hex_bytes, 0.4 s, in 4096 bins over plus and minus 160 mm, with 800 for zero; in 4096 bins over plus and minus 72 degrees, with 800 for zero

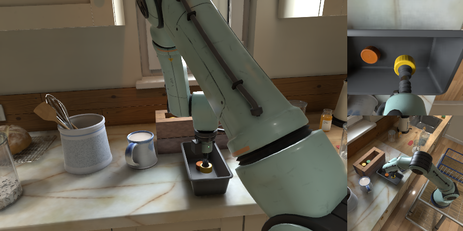R 82 423 678, 0 100 0, 32 1 -95, 0. Camera 1397, -1 35 94, 100 4 0

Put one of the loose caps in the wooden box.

8527013AC8047F9801FFF
